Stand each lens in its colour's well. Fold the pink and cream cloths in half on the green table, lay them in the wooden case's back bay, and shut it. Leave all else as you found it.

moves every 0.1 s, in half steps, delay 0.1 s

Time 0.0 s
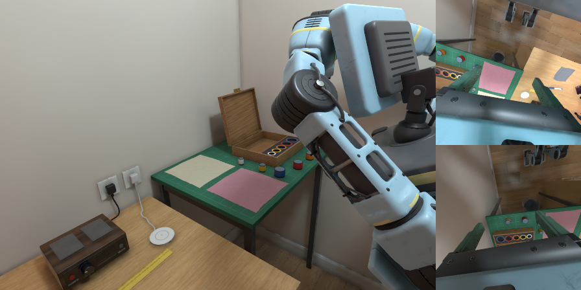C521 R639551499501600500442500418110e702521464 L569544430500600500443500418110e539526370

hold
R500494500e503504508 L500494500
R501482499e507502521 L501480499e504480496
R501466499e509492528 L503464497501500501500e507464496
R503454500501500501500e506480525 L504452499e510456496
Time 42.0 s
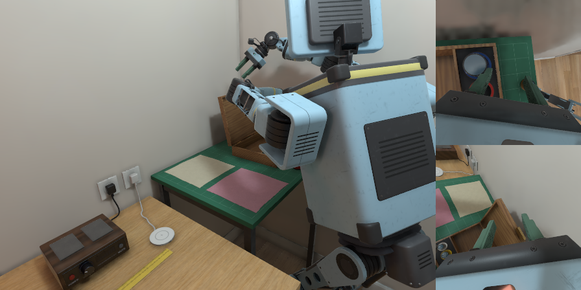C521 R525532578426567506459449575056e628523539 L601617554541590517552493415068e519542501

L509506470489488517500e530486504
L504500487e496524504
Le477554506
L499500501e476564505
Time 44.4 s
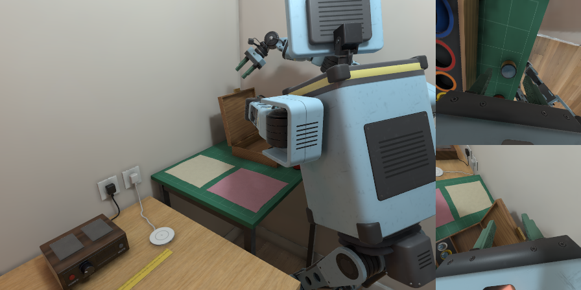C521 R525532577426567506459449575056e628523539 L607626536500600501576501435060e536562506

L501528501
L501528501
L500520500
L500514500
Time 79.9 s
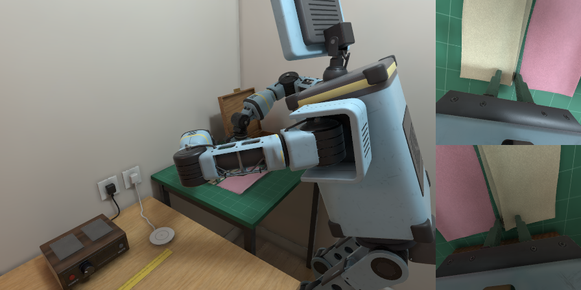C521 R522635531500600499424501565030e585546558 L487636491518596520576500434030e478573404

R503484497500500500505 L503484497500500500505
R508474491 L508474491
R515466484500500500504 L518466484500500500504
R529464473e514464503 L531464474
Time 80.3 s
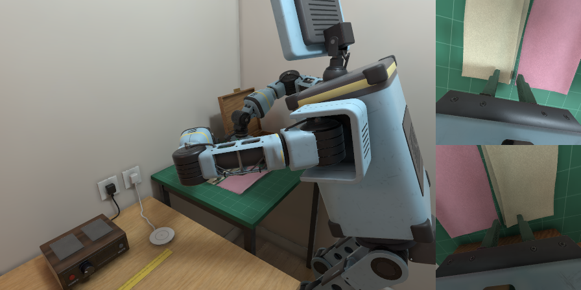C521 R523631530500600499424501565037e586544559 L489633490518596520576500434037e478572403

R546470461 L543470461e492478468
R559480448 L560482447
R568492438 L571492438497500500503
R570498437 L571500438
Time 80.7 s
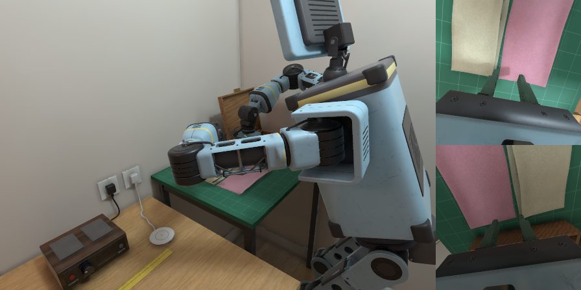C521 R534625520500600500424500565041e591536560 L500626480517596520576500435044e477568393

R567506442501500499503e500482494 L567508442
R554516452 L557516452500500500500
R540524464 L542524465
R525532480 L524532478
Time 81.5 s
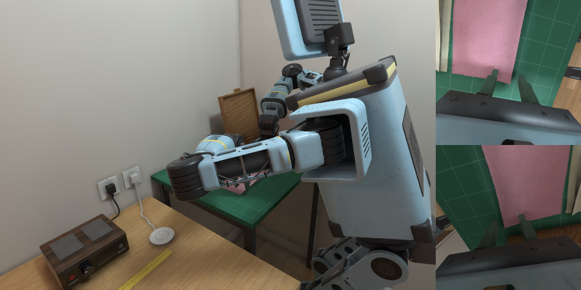C521 R550632506501600500424500565044e588538559 L516634467517597519576500435044e478572385

hold
R500500500
hold
L500502500
R499500499 L499502499 B500500499
R497500497 L497500497 B500500497
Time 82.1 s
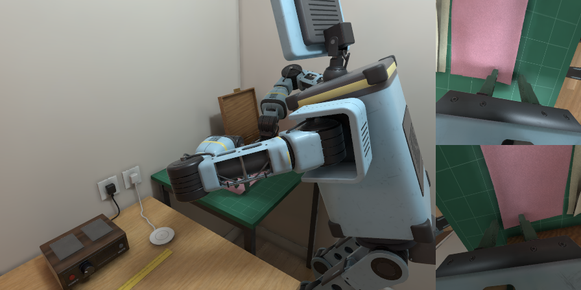C521 R550633506501600500424500565044e588538559 L516635467517597519576500435044e478573385

R494500497500498500500 L497500494500498500500 B499500495
R491500494 L496500493500496500500 B499500494
R490500493500498500500 L496500490500496500500 B499500492
R487500493500496500500 L493500490500496500500 B498500490
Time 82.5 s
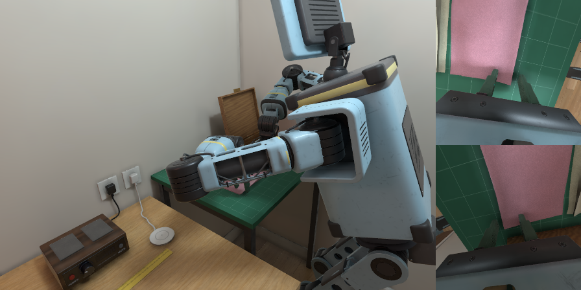C521 R550633506501600500424500566044e589539558 L516635467517597519576500435044e477573386

R484500493500494500500 L491500489500496500500 B498500488
R483500492500494500500 L491500486500494500500 B498500487
R481500490500494500500 L488500483500494500500 B498500486
R481500490500494500500 L487500482500494500500 B497500484
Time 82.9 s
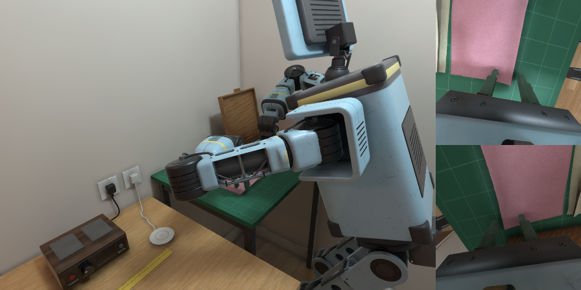C521 R550633506501600500424500565044e591539557 L516635467517597519576500435044e477572386

R477500489499494501500 L488500480500494500500 B497500483
R476500488499492501500 L490500479500492500500 B497500481
R476500488500492500500e477498483 L485500478500492500500e501488473 B497500480
R474500486500492500500 L483500478500492500500 B497500479
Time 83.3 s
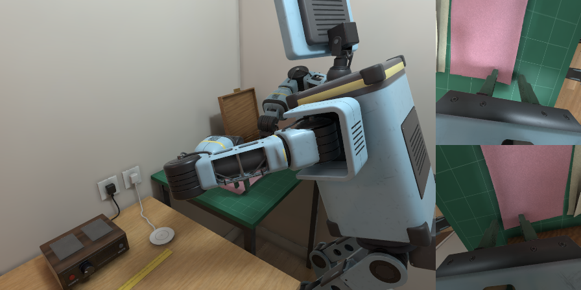C521 R550633506500600500424500565044e595540555 L516635467517597519576500435044e476572386

R473500485500492500500 L484500476500492500500 B497500479
R473500485500490500500 L485500475500490500500 B496500478
R471500486500490500500 L485500475500490500500 B496500477
R471498484500492500500 L485500475500490500500 B496500476
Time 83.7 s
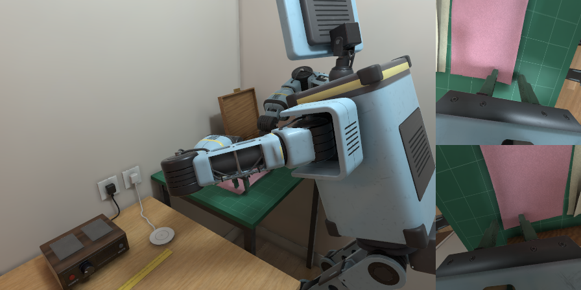C521 R550633506501600500424501565044e600541550 L516635467517597520576500435044e474570387

R470500485501492501500 L483500475500492500500 B497500476
R470500485501490501500 L483500475500492500500 B497500476
R470500485500490500500 L483500475500490500500 B496500476
R470500485500490500500 L484500473500490500500 B496500476
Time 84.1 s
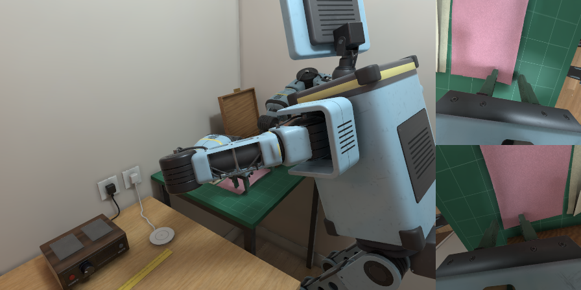C521 R550633507500600501424500566044e603542547 L516635467517597520576500435044e473569388

R471500484500490500500 L484500473500490500500 B496500477
R470500485500492500500 L483500475500490500500 B496500477
R470500485499492501500 L484500476500492500500 B496500477
R473500485499490501500 L485500478500492500500 B497500478
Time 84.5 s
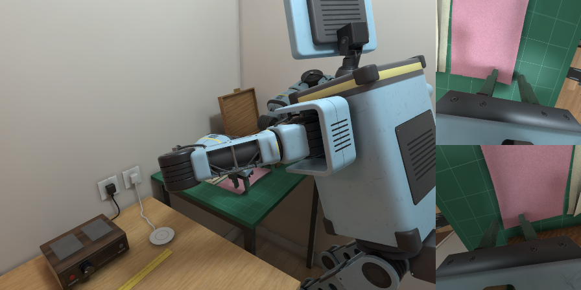C521 R550633506501600501425500566044e607544543 L516635467517597520576500435044e472567389

R474500486500492500500 L485500478499492499500 B497500479
R476500488500492500500 L485500478499492499500 B497500480
R476500488500492500500 L487500479500492500500 B497500481
R479500488500494500500 L488500480500492500500 B497500482
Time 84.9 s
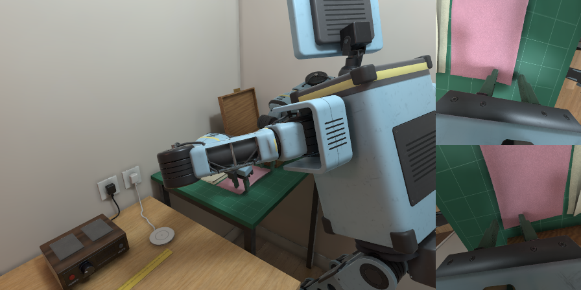C521 R550633507500600500424500565044e612547538 L516635467517597519576500435044e471566390

R480500489500494500500 L487500482500494500500 B497500483
R481500490500494500500 L488500483500494500500 B497500484
R481500490500494500500 L490502485500494500500 B498500486
R483500492500494500500 L491502486500496500500 B498500488
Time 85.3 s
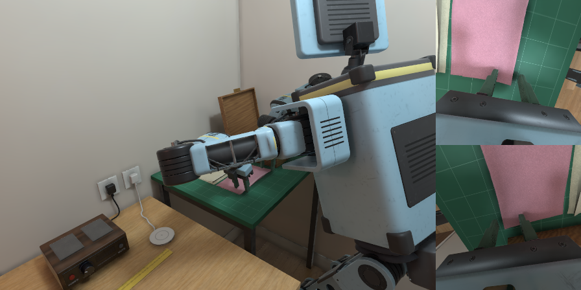C521 R550633506501600500425500566044e614548535 L516635467517597519576500435044e471564390

R486500495 L494500489500496500500 B498500489
R490500496500498500500e491496492 L494500492500496500500 B499500491
R493500496501496501500 L494500492 B499500493
R493500496 L494500494500498500500 B499500495
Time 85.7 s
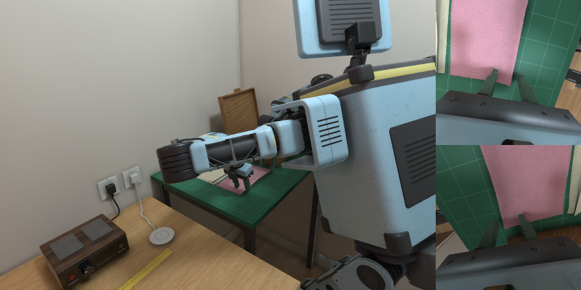C521 R550633506501600500425501566044e615548533 L516635467517597520576500435044e471563391

R496502496 B499500496
hold
L500500500
hold
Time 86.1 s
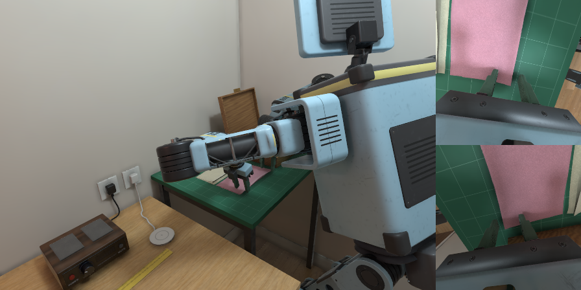C521 R550633506500600501425500566044e615548531 L516635467517597519575500434044e471563391

hold
R500502497 L500502500
R501512493 L504512499
R500522489 L506520497
R500518492 L504516499
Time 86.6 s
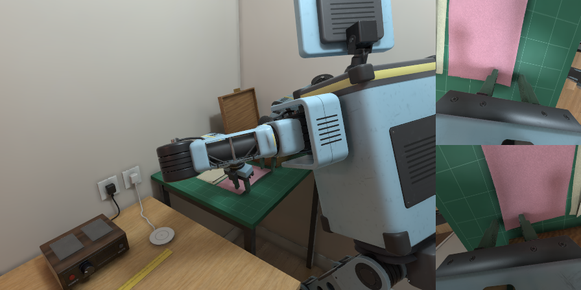C521 R550635505500600501425500566044e615548531 L516636467517597519575500434044e471563391

R500508497 L503510500
R500506500
R500508500
R500508500
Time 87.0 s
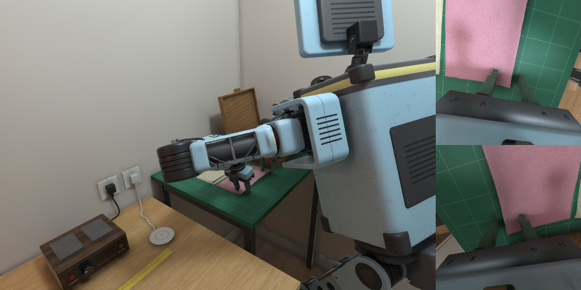C521 R550637505500600501425500566044e614550531 L517638467516597520576501435044e471564391

R500506500
hold
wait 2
R499506501499500499478 L501506501499500499478
R497506503499500499460 L500506503499500499460
